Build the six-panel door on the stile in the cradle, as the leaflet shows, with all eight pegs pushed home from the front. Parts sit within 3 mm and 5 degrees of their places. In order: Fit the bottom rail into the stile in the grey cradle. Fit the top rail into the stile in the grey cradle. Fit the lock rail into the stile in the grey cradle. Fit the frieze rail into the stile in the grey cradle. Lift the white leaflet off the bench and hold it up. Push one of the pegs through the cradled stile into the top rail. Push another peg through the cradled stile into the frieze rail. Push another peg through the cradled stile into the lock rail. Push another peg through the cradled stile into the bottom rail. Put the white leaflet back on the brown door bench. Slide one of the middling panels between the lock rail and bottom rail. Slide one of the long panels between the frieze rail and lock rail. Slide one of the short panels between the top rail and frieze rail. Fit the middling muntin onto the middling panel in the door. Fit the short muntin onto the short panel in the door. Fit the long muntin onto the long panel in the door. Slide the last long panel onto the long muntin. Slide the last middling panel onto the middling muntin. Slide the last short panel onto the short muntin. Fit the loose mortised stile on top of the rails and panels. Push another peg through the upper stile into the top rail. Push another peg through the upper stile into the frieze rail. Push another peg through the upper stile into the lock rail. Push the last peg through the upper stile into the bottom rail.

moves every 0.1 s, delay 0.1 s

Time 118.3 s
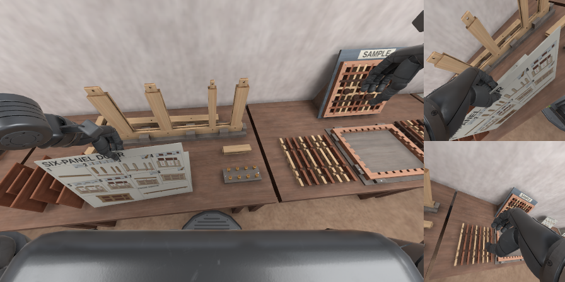C555 R602555326501600500529499596040t515519624i521574626m504575626r488575621l472577609e637544247 L425595301503597478497478403000t516459624i523446625m503449625r488452621l472451609e362547236 E500555

R483516503499497497500 L491484514501500496500
R466530507499494493500 L482469527503500492500
R455538513499491490500 L477459535505499490500
R456536518500490489500e491498536 L477460534507498492500
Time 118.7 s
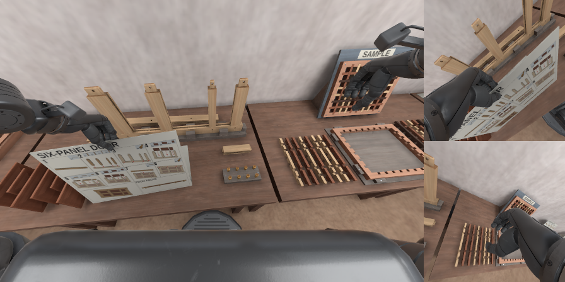C555 R594562328507600500523499597040t515519624i521574626m504575626r488575621l472577609e636545250 L420586308509598480495481402000t516459624i523445625m503449625r488452621l472451609e362547235 E500555

R457536520500489488500 L478462534509497498500
R458535520500488488500 L478464535511496505500
R457536519500487488500 L478467535510496510500
R457535518500486488500 L479471532508496512500
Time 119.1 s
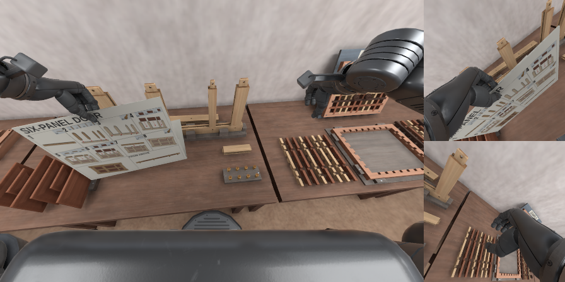C555 R577576335524597502507496600040t515519624i521574626m504575626r488575621l472577609e631544267 L411571322510599493500493400000t516459624i523445625m503449625r488452621l472451609e363547239 E500555

R457535515500486488500 L487482520505497509500
R458535512500485488500 L496493507
R458536508501485489500e471510537
R462533504501485490500 Lt499474488m501510495r501506497l502501499
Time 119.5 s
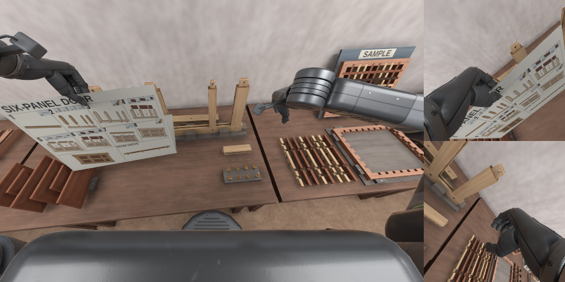C555 R559591341539592508486497599040t515519624i521574626m504575626r488575621l472577609e621549285 L406565329500600499503499400000t516459624i523446625m503449626r488451622l472450609e364549248 E500555

R476522502500490494500 L500500499501500500500
R491510500
hold
R501500499
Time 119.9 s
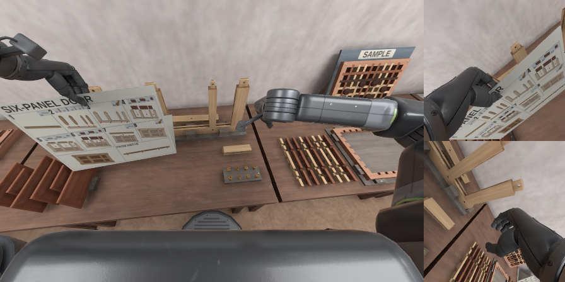C555 R551598342545588513474498597040t515519624i521574626m504575626r488575621l472577609e613552294 L406565329501600500503499400000t516459624i523446625m502449626r487451622l473450609e364549247 E500555

Lt498474488i497516493m502510494
hold
hold
Li495516492m503510494l499500500
